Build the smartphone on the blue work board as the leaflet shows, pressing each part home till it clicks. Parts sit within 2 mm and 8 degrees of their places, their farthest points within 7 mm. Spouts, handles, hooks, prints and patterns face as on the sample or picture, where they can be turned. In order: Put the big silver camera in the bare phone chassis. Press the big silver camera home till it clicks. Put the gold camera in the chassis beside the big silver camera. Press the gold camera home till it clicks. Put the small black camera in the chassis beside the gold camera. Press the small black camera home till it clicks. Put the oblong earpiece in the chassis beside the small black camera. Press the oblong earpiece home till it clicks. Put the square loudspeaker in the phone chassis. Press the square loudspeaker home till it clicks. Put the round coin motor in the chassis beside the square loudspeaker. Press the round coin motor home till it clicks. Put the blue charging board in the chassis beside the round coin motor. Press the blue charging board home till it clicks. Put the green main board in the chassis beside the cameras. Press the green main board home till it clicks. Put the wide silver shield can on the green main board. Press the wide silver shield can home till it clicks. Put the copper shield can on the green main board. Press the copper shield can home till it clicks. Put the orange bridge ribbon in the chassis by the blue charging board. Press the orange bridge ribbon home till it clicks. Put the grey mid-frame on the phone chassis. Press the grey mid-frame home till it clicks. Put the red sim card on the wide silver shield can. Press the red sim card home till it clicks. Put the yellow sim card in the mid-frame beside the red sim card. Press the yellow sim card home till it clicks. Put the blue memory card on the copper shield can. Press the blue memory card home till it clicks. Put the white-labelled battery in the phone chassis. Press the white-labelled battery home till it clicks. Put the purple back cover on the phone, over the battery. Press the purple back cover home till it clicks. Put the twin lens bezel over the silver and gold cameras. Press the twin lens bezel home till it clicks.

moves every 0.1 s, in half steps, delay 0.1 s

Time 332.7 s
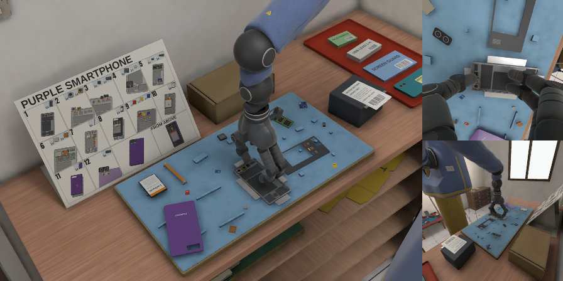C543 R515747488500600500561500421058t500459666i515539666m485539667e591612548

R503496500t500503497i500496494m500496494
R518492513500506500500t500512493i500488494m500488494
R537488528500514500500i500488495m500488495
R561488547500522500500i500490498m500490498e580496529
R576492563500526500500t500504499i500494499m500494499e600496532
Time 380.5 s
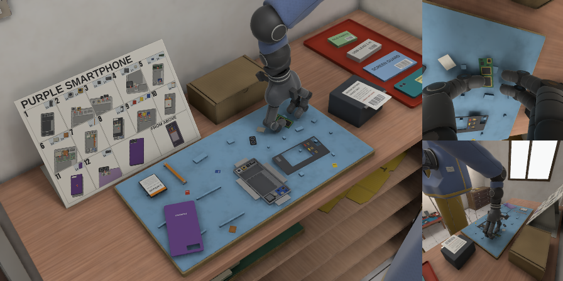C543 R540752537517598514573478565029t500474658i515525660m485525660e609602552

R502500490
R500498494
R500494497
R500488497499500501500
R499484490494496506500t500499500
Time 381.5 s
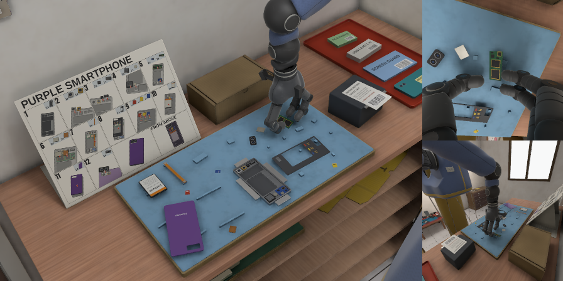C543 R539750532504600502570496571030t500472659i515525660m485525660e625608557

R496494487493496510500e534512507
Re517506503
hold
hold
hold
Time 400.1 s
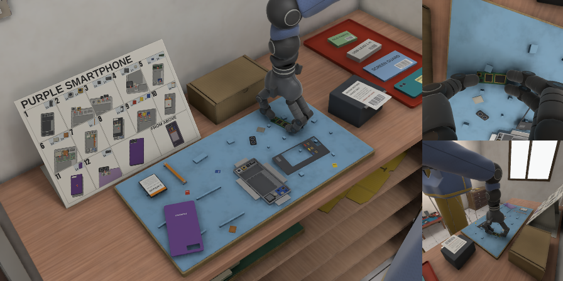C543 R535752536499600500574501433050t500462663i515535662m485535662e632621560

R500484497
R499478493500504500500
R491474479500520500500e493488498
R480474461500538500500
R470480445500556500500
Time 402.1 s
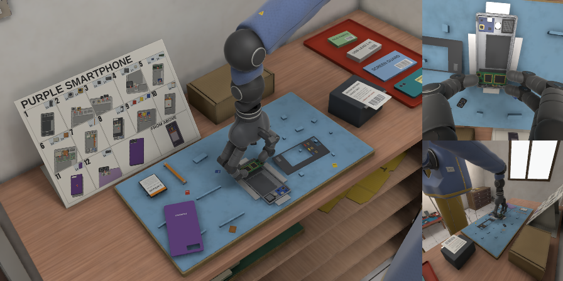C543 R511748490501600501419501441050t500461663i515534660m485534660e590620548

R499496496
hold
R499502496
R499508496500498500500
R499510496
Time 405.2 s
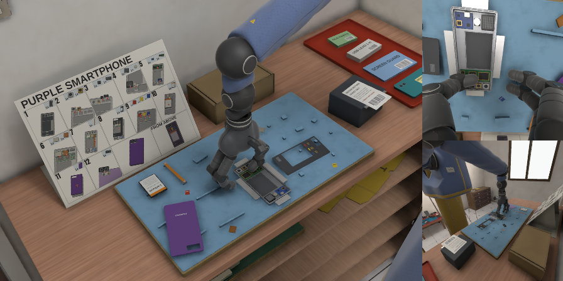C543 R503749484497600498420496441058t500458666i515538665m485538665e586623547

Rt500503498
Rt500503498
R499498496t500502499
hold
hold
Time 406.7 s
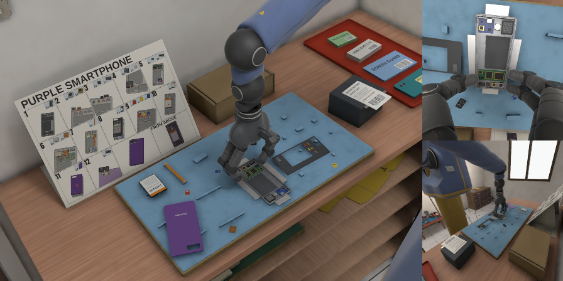C543 R511747489500600500420500441055t500461664i515538665m485538665e590621549

R497496497500504500500
R482500495499522501500
R468506492497544506500
R463510491498552507500
R466508493498550507500e490526496
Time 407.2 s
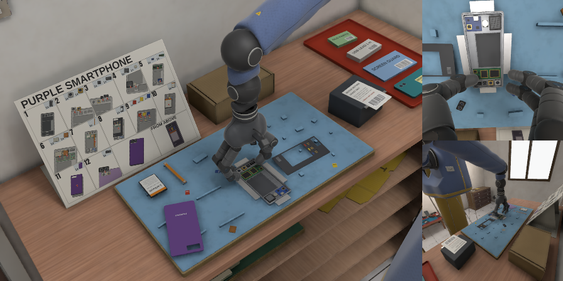C543 R506748488498600499408498460055t500461664i515538665m485538665e589625548

R479506495498530504500e496514498
R493506496500510503500
R500510497
R504516499
R504530499
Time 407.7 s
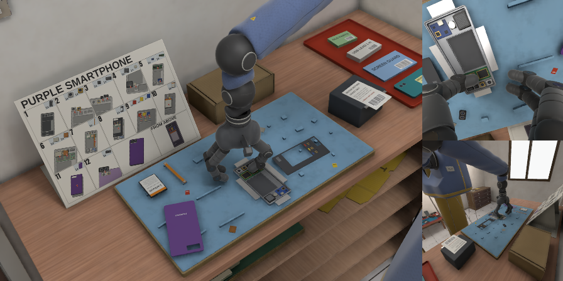C543 R502751488496600499402495479054t500462663i515538665m485538665e588627548

R503538497t500498502
R500538497t500496505
Rt500494507
Rt500494508
R497528497t500494509
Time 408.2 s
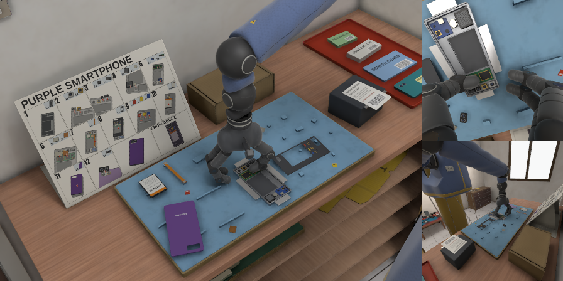C543 R503752488497600499402497479052t500463658i515538665m485538665e587629548

R496510496
R492488494t500494510i500500501
R493478496e510486504
R499474496
R503480494t500500501
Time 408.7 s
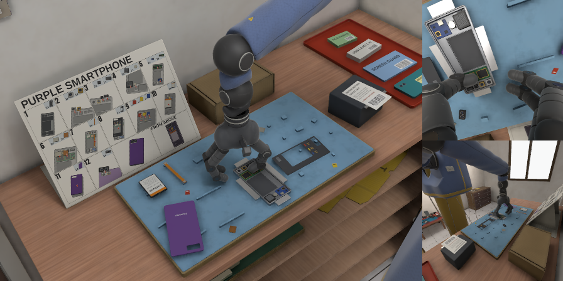C543 R502749488496600499402496479058t500457668i515538665m485538665e587625548

R504490496t500503497
Rt500503496
hold
R500498500500498500500t500503496i500496495m500496495
R507494516501488499500t500512494i500488495m500488495
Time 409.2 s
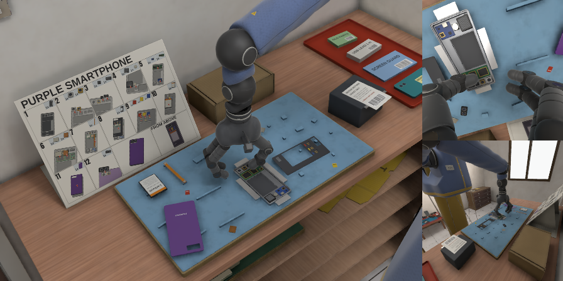C543 R502747488495600499403495478055t500460664i515538665m485538665e589625548

R516488534501474499500m500488496
R525488559500460497500i500491498m500490498
R532492574500448497500t500503499i500494499m500494499
R535496580503444497500t500502500i500495500m500495500e553476518
R535498580503444497500t500505500i500497500m500497500e546474514
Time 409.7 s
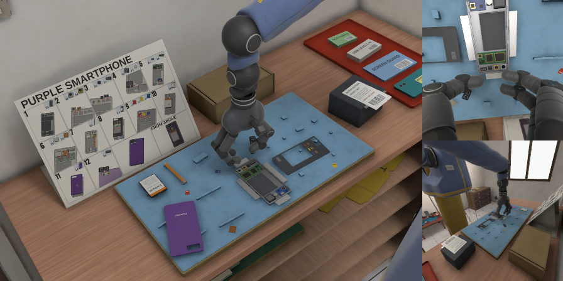C543 R508745503497600498416497446030t500472658i515524660m485524660e601619553

R533500579503444497500t500504499i500500499m500499499e545478512
R533502579503444497500t500508498i500497498m500497498
R532504574503448497500t500499500i500499500m500499500
R529506569503454497500t500502499i500495499m500496499
R521510549501466499500t500498501i500501501m500501501
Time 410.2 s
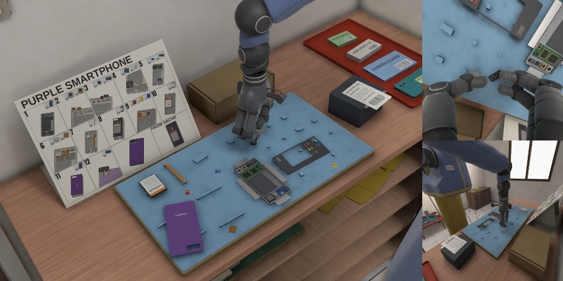C543 R517747525500600499454499411021t500478658i515521659m485521659e612615556

R512512524503478500500i500501501
R504506510503490500500
hold
hold
hold
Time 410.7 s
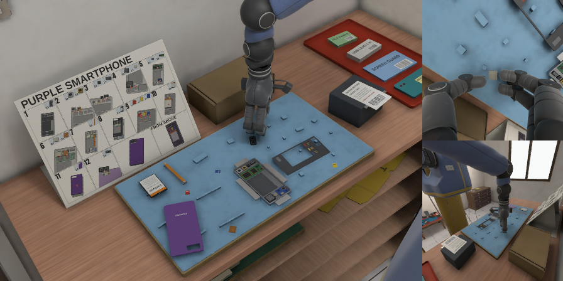C543 R520749531500600500467500405022t500477658i515521660m485521660e614615556

R500506497
R500514497
R500516497
R500514497
R500510497
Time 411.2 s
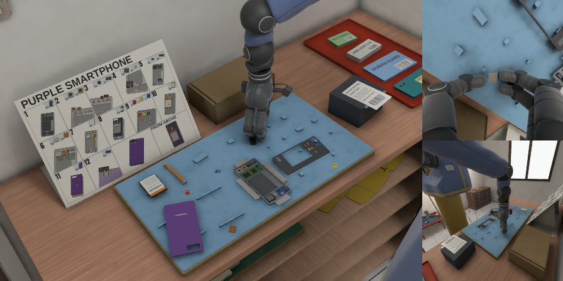C543 R520753531500600500467500406022t500477658i515521660m485521660e613617556

R500504497
hold
hold
Rt500504500i500496500m500496500
Rt500505500i500495500m500495500
R500498497t500505500i500495500m500495500
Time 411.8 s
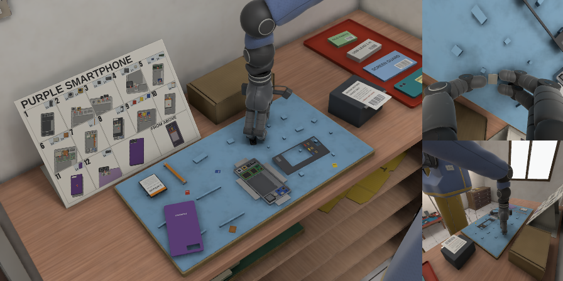C543 R520754531500600500467500406017t500480658i515519660m485519660e613618556

Rt500504500i500495500m500495500
Ri500495500m500495500
Rt500498500i500499500m500499500
Rt500500499i500498499m500499499
Rt500503498i500498498m500498498
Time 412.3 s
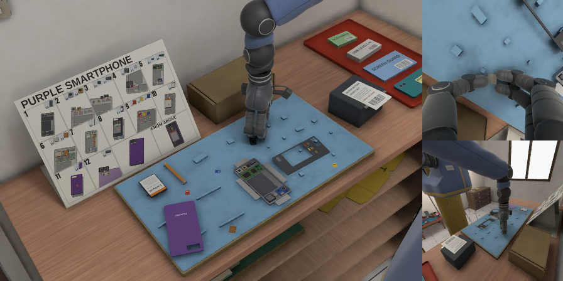C543 R520754531500600500467500406012t500481659i515515660m485515660e613618556

Rt500503498
Rt500504498i500497498m500497498
Rm500497499
hold
hold
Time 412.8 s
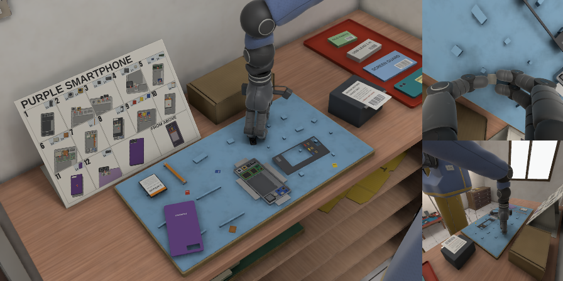C543 R520754531500600500467500406012t500481658i515515660m485515660e613618556

R500494497
R500488497
R500480497
R500474494500498500500
R495470480500488500500
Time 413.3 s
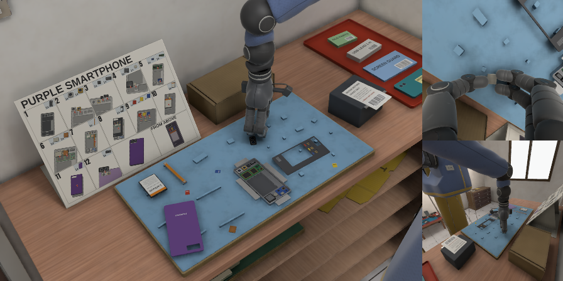C543 R520750530500600500468500405012t500481658i515515660m485515660e614616556

R488470462500478500500
R480476436500464500500
R477484417500452500500e452482485
R474490412500446500500
R473494410500446500500
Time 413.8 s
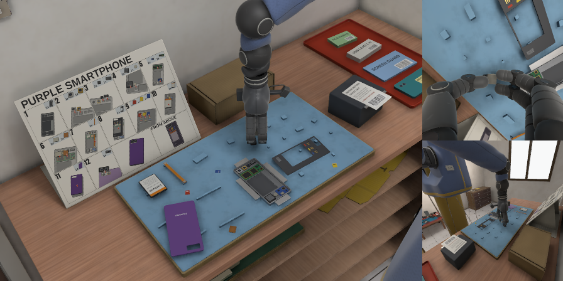C543 R515745513499600500505500400012t500481658i515515660m485515660e604611553

R475498410500446500500
R475502413500446500500e438494476
R478506419499450499500
R479510426500456500500
R486514447500470500500
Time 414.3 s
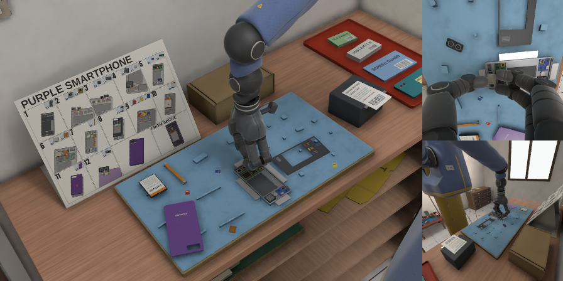C543 R509747490500600500552500414012t500481658i515515660m485515660e587610546

R494514470500482500500
R497508489
hold
R500498497
hold
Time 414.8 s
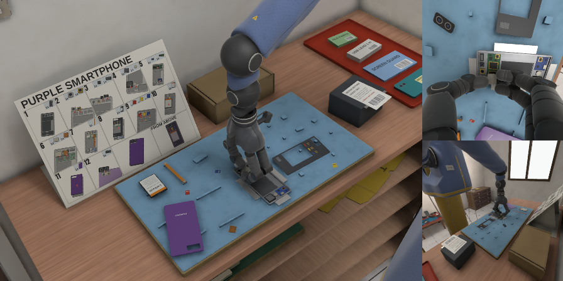C543 R508749487499600500558500419012t500481658i515515660m485515660e584611545

hold
R501504499
R501510499500502500500
R501510499
R501504499
R500500497
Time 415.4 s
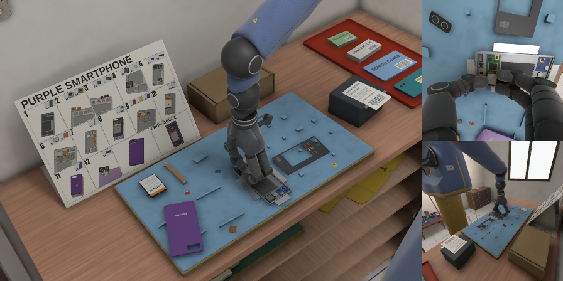C543 R508751487500600500558500418012t500481658i515515660m485515660e584613545

hold
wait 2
Rt500502499i500498499m500498499
Rt500501500i500499500m500499500
Rt500498500i500502500m500502500
Rt500497500i500503500m500503500
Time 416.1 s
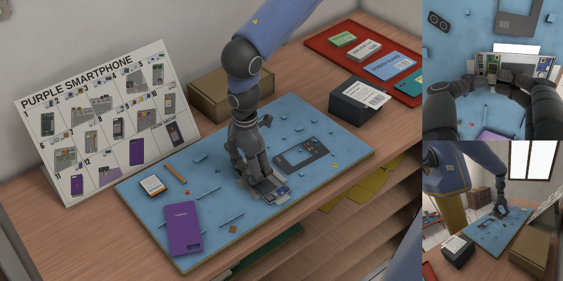C543 R508751487499600500558500418012t500481659i515515660m485515660e584613545

Rt500496500i500505500m500505500
Rt500498500i500504500
Ri500503500m500503500
hold
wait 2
R500488497t500493500i500508500m500508500
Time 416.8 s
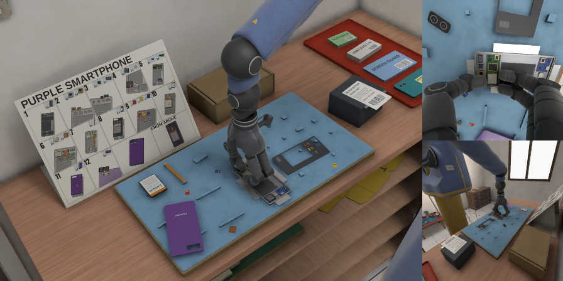C543 R508751487499600500558500418021t500478659i515521660m485521660e584613545

R502480496t500485502i500516503m500516503
R504486493500496500500t500485505i500517506m500517506
R507496490500492500500t500490505
R509498489500492500500
R512498489500492500500
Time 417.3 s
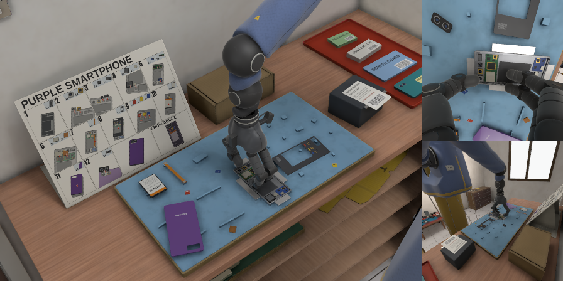C543 R509749486499600500561500420054t500462663i515538666m485538666e584611545

R512498489500490500500
R510498488500490500500
R510498488501492499500
R509498489501492499500t500498501
R509498489500490500500
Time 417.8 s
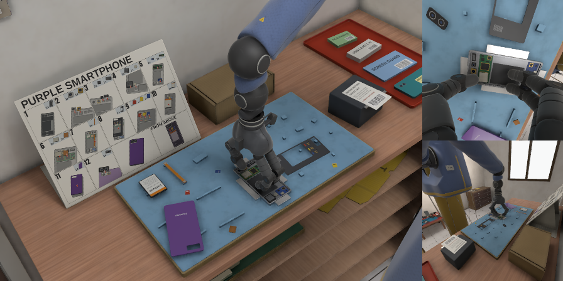C543 R512749483500600500567500426055t500461664i515539666m485539666e584611545

R509498489500490500500t500499501
R509498489500492500500
R509498489500492500500
R506498492
hold
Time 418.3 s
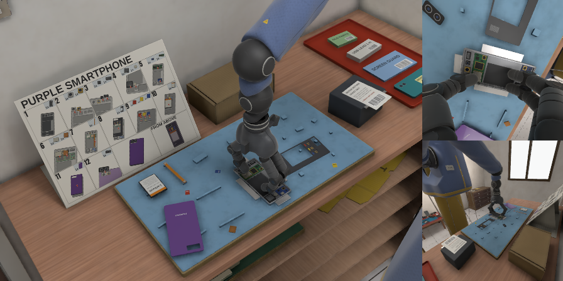C543 R515749481499600500573500432056t500460665i515539666m485539666e585611545

R500500497
R500502497
R499504499
R499506499
R500510497
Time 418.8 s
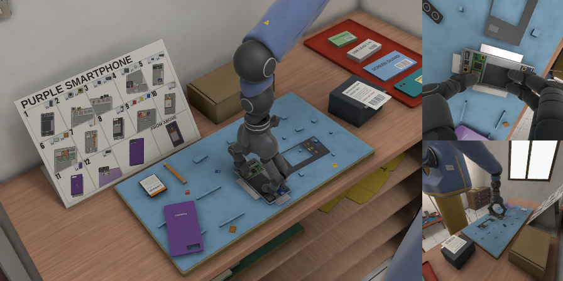C543 R514750481499600500573501432055t500461665i515539666m485539666e585611545

R500514497t500498501
R500524497
R500532497
R500532497
R500528497t500496505i500499503
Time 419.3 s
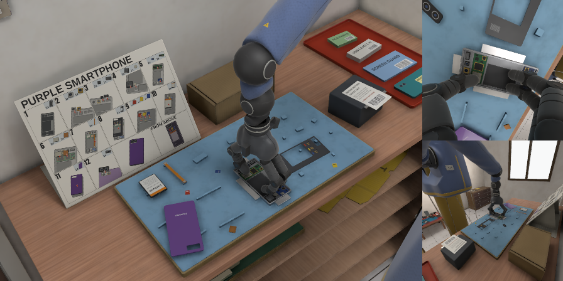C543 R514751481498600501573502432055t500462662i515540664m485539666e584613545

R502512496m500500501
R504494493
R504484493t500495505i500499503
R503478494i500499501e507486499
R502480496t500499500i500500499e507486499
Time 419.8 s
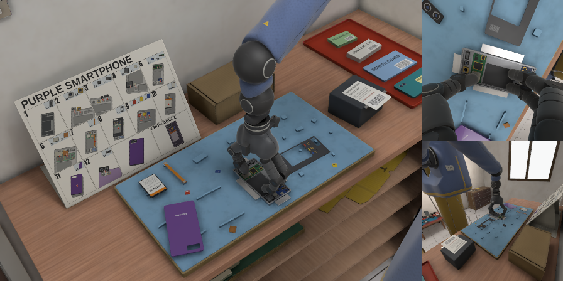C543 R514749481499600500573501432059t500458667i515539668m485539667e585610545

Rt500502498
hold
hold
hold
hold
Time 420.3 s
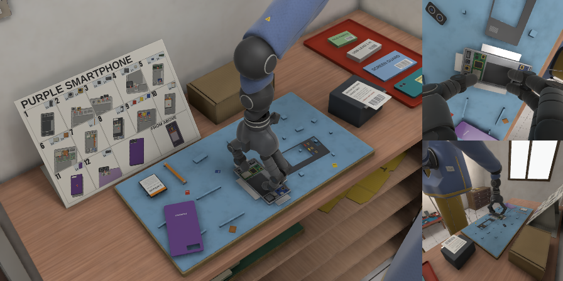C543 R514747481499600500573500432057t500459665i515539667m485539667e585609545

R491492476500490500500t500507494i500492494m500491494
R480486453500480500500t500512493i500488493m500488493
R467488427500468500500i500489495m500489495
R458492410500460500500t500506498i500492498m500492498e421494451
R456498401500458500500i500495500m500494500e412494443
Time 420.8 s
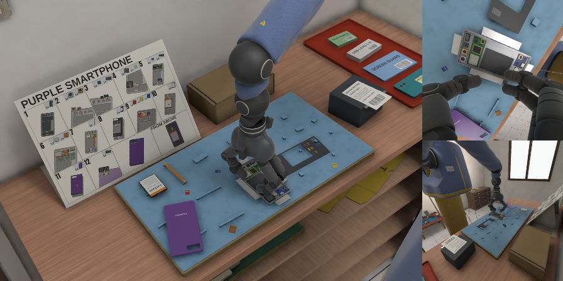C543 R509745469499600499585500447035t500470659i515528660m485528660e572608537

R456500401500458500500t500502500i500495500m500495500
R459504407500460500500t500503500i500495500m500495500
R464510418500464500500i500499499m500499499
R475514441499474501500t500509497i500496497m500495497
R484514463499484501500t500504500i500499500m500499500
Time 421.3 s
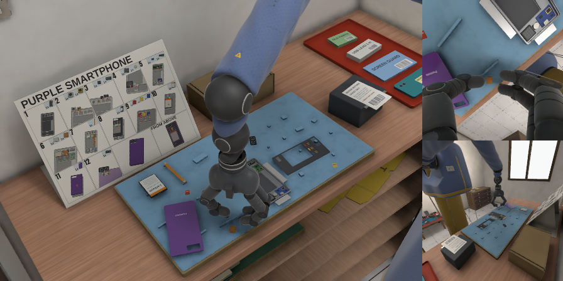C543 R498747444500600499598500481025t500474658i515522660m485521660e552609522

R493508481t500502499i500497500m500497500
R499500493500498500500t500506497i500493498m500493498
Rt500501500i500499500m500499500
Rt500499502i500502501m500503501
R499500499i500504502
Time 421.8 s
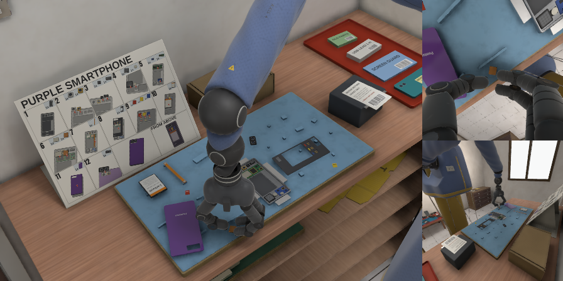C543 R497749441500600499599500487013t500481656i515517658m485516658e550610520

R499506499m500503501
R499514499
R499516499
R500514497
R500510497
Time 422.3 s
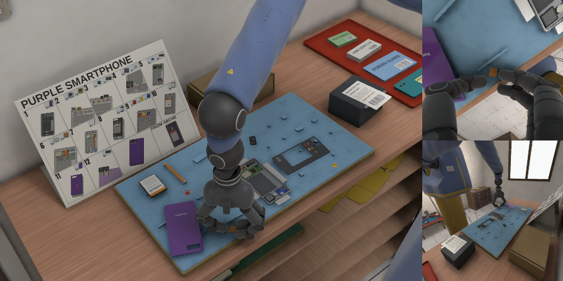C543 R497752441500600499599500486019t500479658i515520660m485520660e550613520

R500506497
hold
hold
hold
Rt500506500i500495500m500495500
hold
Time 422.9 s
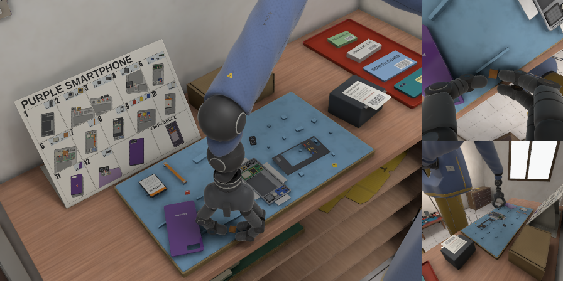C543 R497753441500600499599500486017t500480659i515519660m485519660e550614520

hold
Rt500504500i500495500m500495500
Ri500495500m500495500
Rt500498500i500501500
Ri500500499m500495500
